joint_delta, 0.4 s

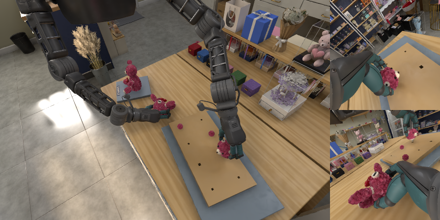R joints 26 -1 -56 58 88 -53 -21, 358 198 37, -67 47 -58, 57 82 0, 75, tips 18 1 124, 25 90 126, 6 92 125, -10 43 55. L joints 33 45 -38 74 35 -52 33, 645 427 104, 1 1 -100, -97 -23 -1, 63, tips 15 -9 125, 24 -87 125, 6 -87 125, -10 -42 56. Torso joints 438. Base. Camera 929 211 729, -63 1 -78, 13 99 -9

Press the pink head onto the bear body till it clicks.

R500501498499498499505485t504557486i497471497m500473495r500500500 L484573507598632500355485t505447482i497530495m500527493r500499499 B500500500
